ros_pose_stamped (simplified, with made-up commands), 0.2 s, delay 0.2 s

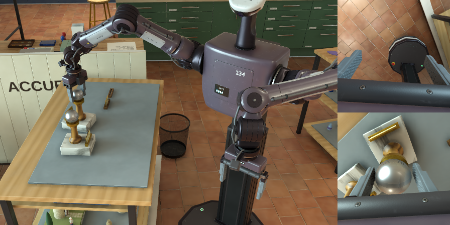R 315 -690 172, 0 0 -100, -100 -4 0, 65. L 480 229 270, 0 0 -100, 0 -100 0, 110. Base. Camera 1243 510 1031, -68 -49 -54, -59 80 2
right_pose: {position: {x: 0.3152, y: -0.6900, z: 0.1717}, orientation: {x: 0.723, y: -0.691, z: -0.001, w: 0.002}}
right_gripper: {position: 0.0648}
left_pose: {position: {x: 0.4798, y: 0.2290, z: 0.2697}, orientation: {x: -1.000, y: 0.000, z: 0.001, w: 0.001}}
left_gripper: {position: 0.1100}
base: {forward: 0.0000, left: 0.0000, turn_left: 0.000}

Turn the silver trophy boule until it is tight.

right_pose: {position: {x: 0.3157, y: -0.6899, z: 0.1718}, orientation: {x: 0.812, y: -0.584, z: -0.002, w: -0.002}}
right_gripper: {position: 0.0248}
left_pose: {position: {x: 0.4793, y: 0.2291, z: 0.2699}, orientation: {x: -1.000, y: 0.000, z: 0.000, w: 0.000}}
base: {forward: -0.0002, left: 0.0000, turn_left: 0.000}
